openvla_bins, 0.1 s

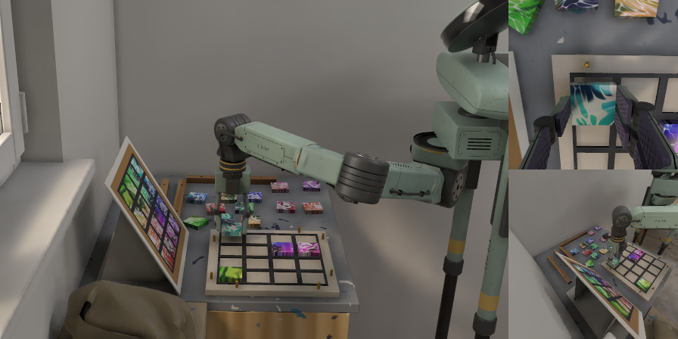R -55 134 1776, -3 93 37, 100 2 3, 49. Base. Camera 847, 3 -93 -37

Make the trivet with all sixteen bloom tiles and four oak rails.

128 132 130 128 129 129 84 128 128 128
